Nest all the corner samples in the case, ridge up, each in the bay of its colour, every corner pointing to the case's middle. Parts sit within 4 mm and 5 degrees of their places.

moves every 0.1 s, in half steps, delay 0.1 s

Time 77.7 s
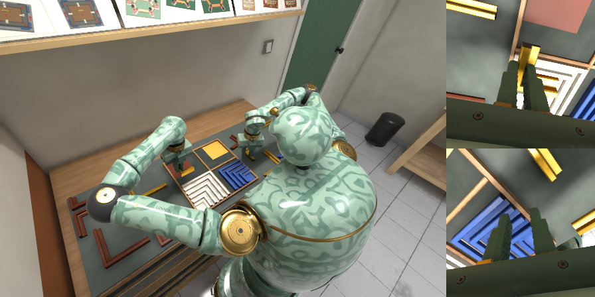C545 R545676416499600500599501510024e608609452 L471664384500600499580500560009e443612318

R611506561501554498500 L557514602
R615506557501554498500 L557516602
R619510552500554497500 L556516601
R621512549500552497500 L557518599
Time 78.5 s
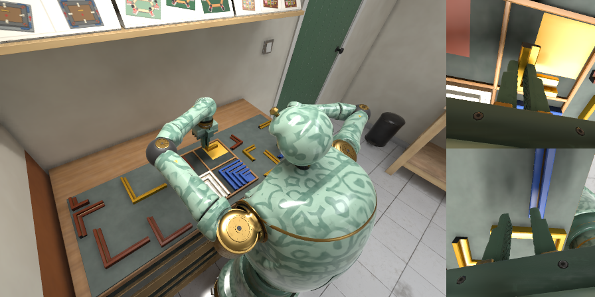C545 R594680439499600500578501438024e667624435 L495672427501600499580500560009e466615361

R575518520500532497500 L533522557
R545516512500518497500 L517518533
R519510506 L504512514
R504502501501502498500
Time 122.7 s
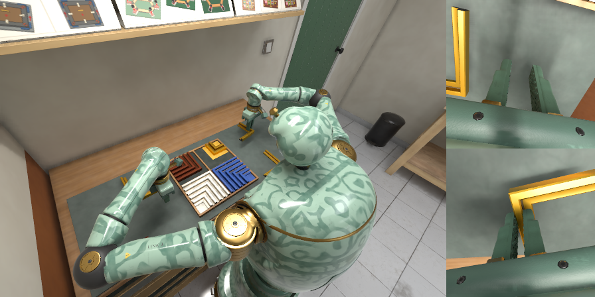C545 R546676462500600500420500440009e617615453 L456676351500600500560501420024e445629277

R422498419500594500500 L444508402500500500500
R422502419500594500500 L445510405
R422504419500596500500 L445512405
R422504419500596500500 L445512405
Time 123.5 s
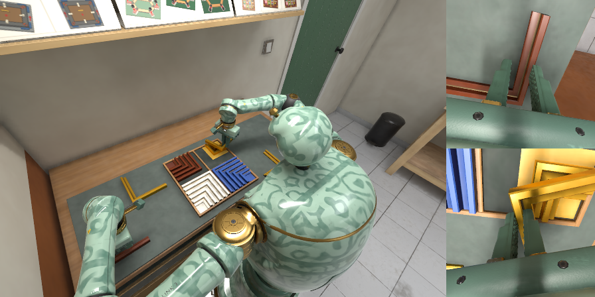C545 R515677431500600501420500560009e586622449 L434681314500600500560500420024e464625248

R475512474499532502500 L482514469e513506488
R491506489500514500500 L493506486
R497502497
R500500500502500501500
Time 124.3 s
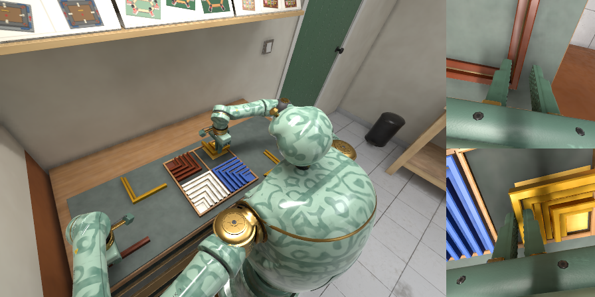C545 R509679424499600500439499579009e579626445 L429684306500600500560500420024e468625244

R498530499 L502520504500498500500
R502524501 L502518501
R503518503 L501514498
R502512501 L501508498
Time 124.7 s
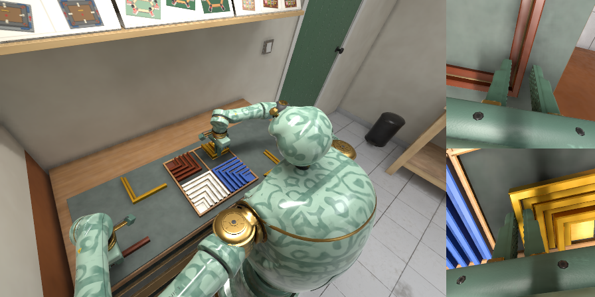C545 R508685424500600500439500579009e578628445 L429688306500600500561500420024e467625245

R502508501 L500504500
R502504501500500500510 L500502500500500500476
R500502500500500500503
hold
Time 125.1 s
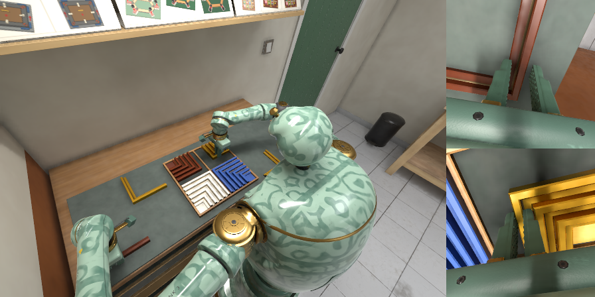C545 R509687424500600500439500579016e578630445 L429689306500600500560500420010e467625245

R500500500
hold
hold
L501496498
R501488498 L501488498
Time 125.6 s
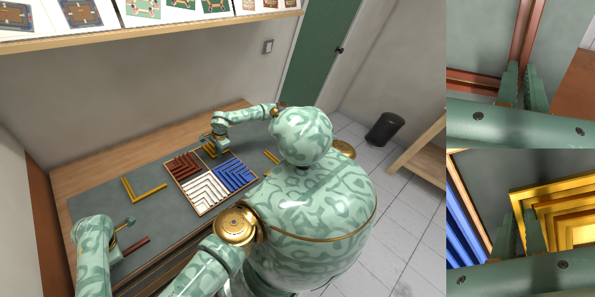C545 R508687424500600500439499579012e578630445 L429689306500600500561500420009e467625245

R501474498 L503476500
R501458498 L503460500
R503452500500500500512 L502452501
R508462499498496499500 L505462510500496500500
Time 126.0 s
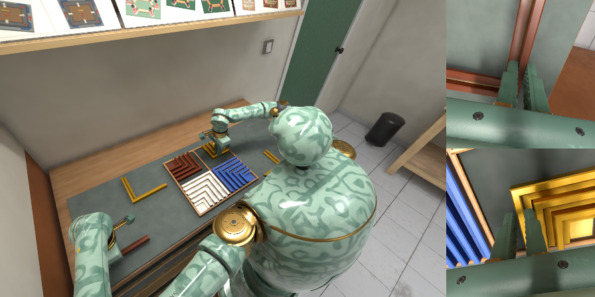C545 R509681424499600500439499579012e579625445 L429683306500600500561500420009e467624245

R518478500499490502500 L515476523500490500500
R537488500497478503500 L531484550498480499500e474504525
R558492500497468503500 L547484574498468499500e462508536
R572494499496460502500 L558486595500460500500e449512554
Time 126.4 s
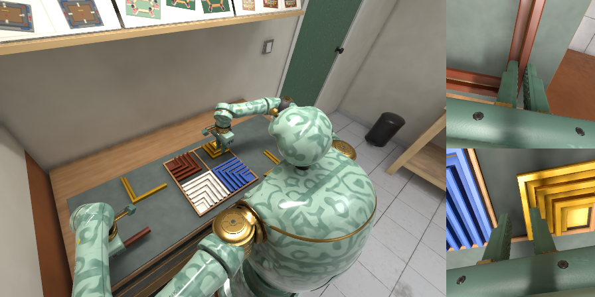C545 R514676424498600499431500572024e586623449 L433678314500600500569500428009e462624249

R578496498495456503500 L565488603500456500500
R581498498495452503500 L566490607500454500500
R582500499493452502500 L566492607501452498500
R582502499493452502500 L566492607501452498500
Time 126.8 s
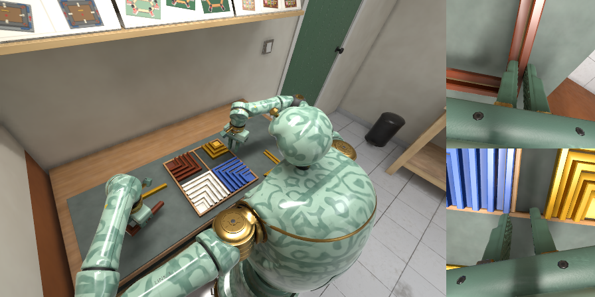C545 R528676424497600496413499550024e598623453 L445676333499600499586500450009e453627261

R584502498494452500500 L566494607500452500500
R584504498494452500500 L566494607500452500500
R581506498493454499500 L566496607500452500500
R581506498493454499500 L566498607501452498500
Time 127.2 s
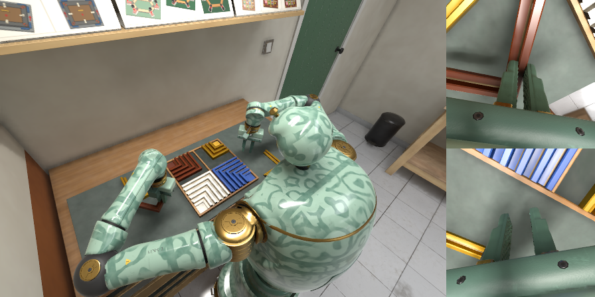C545 R548676424498599490401499513024e619623454 L461675358500600499599500487009e441632293

R584506498493452499500 L566498607503452500500
R584508498493452499500 L566500607502452501500
R582510497493454496500 L566502607502452501500
R582512497493454496500 L563504607503452500500
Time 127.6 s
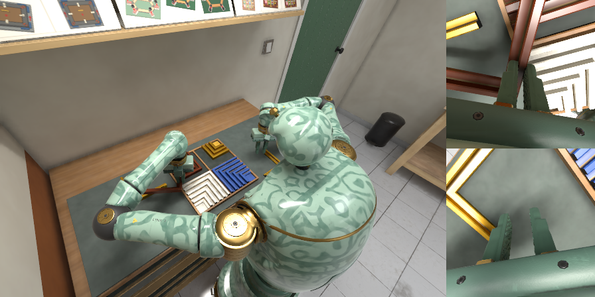C545 R565678424502599485402499478024e635623452 L475675381500600499598500521009e442629322

R581512498494454498500 L562504606503452500500
R575512499495456496500 L558504598503456500500
R565514498495462496500 L552506587504462501500
R544514498497474497500 L536510560504472501500
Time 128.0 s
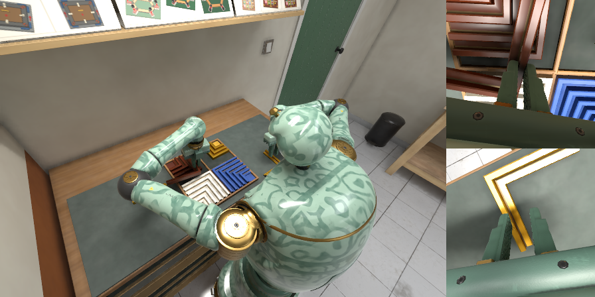C545 R580681424509598484413500451024e646624448 L487676400500600499588500548009e448626339

R527514499498484499500 L520512535503482500500
R511508499 L505508515
hold
hold
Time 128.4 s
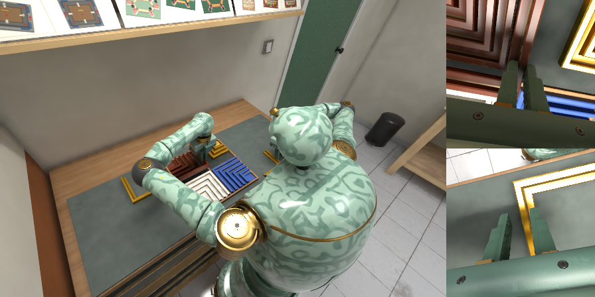C545 R586683424512598483420500439024e651625446 L492679410500600500580500560009e453626348

hold
hold
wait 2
L498500496
hold
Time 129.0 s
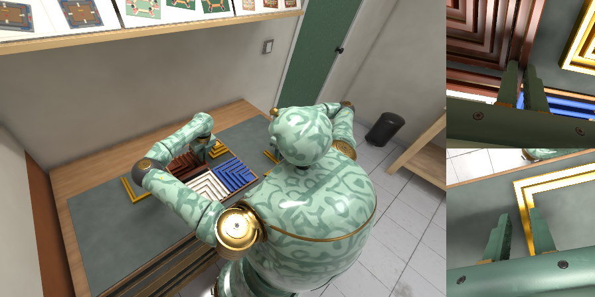C545 R586683424512598483420500440024e651625446 L492679409500600501580499560009e453626348

hold
hold
R498510496 L503512500
R498520493 L503526500
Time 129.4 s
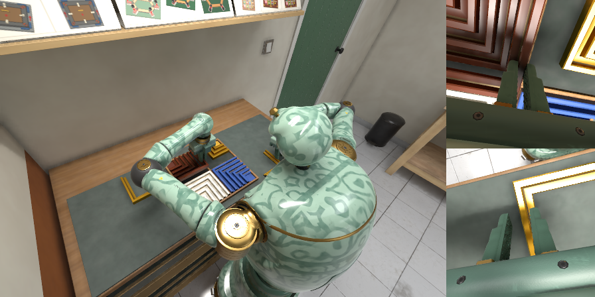C545 R586684423512598483420500440024e651625446 L492680409500600501580499560009e453627348

R498524496 L501528498
R498518499 L498520499
R500514497 L498516499
R501510498 L498516499
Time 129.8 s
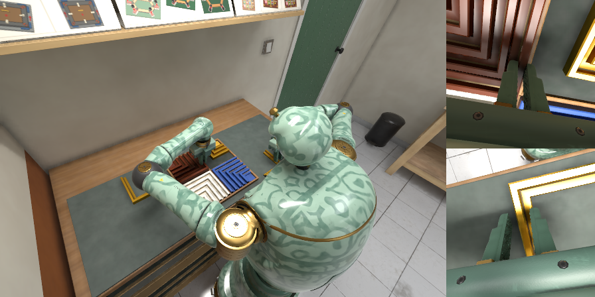C545 R586688423512598483420500440024e650627446 L492685409500600500580499560009e453630347

L500512500
R500502500500500500476 L500506500502500501510
L500502500502500501504
hold
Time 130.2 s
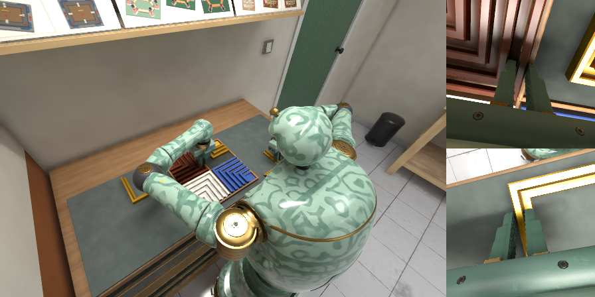C545 R586689423512598483420500440009e650627446 L492687409500600501580499560018e453631347

hold
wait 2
R501498498 L501496498
R501488498 L501486498
R501476498 L501474498
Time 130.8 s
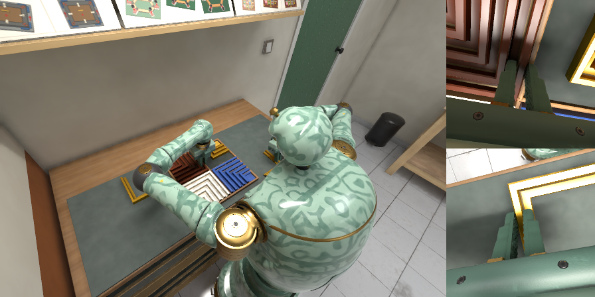C545 R586689423512598483420500439009e650627446 L492686409500600501580499560013e453631347

R501460498 L501460498
R498452499 L500454497498500499511e500476500
R489460498500506500500 L491460492500506500500
R474472496498514499500 L479474485500514500500
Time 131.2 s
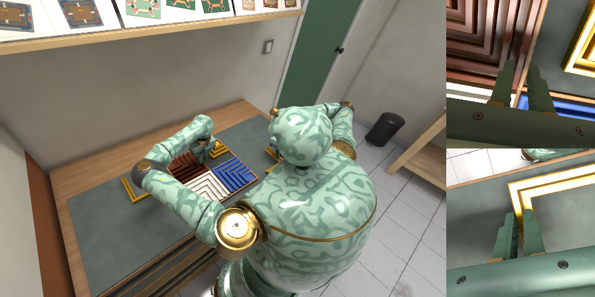C545 R586681423512598483420500440009e650624446 L492678409500600501580499560024e452626347

R446480496500532500500 L458486469500532500500
R416484494500548500500e428492528 L437492451498548499500
R394486491500560500500 L420496437498560499500
R384488490500568500500 L410500430499568502500
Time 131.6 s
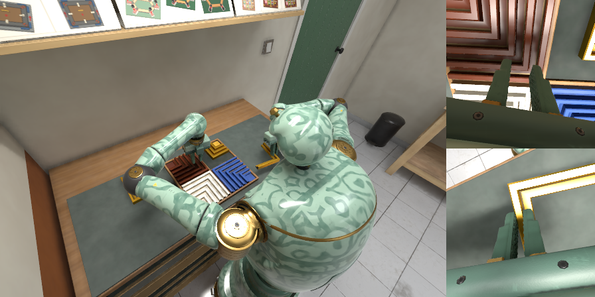C545 R575677422509598481409500458009e641623450 L484675403500600501591499542024e448627339

R382490491500570503500 L408502429499572502500
R380494492500570503500 L408504429499572502500
R379496491502572501500 L408508429499570502500e485534413
R379498491502572501500 L407510428497570500500e491532416
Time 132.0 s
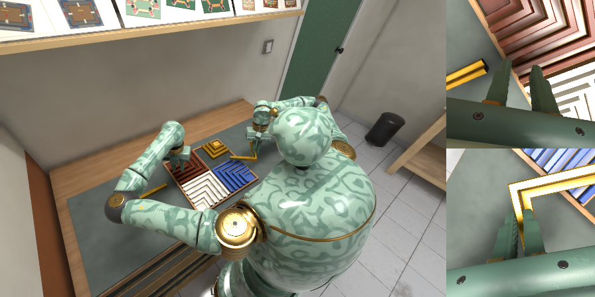C545 R550675420499598479400500507009e620624454 L464676389500600501600500492024e442632320

R379500491500572503500 L407514428498570499500e497530421
R382506491500570503500 L410516430500570500500
R389508491502566501500 L416516435500564503500
R402510495502558501500 L426518442500556503500
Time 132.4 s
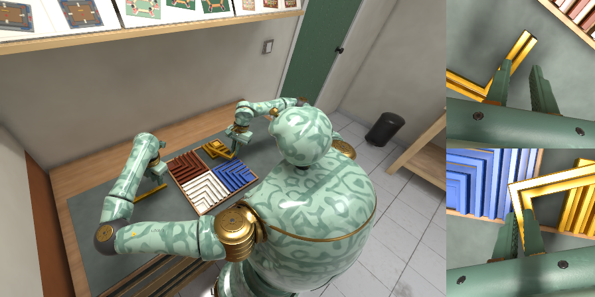C545 R525675418489598482417501556009e599627453 L445679374501600500583499444024e441639303

R432512497502540504500 L449520459499540502500
R462516499502524504500 L471518475499524502500
R483512501502512501500 L489510491500512500500
R494504500500504500500
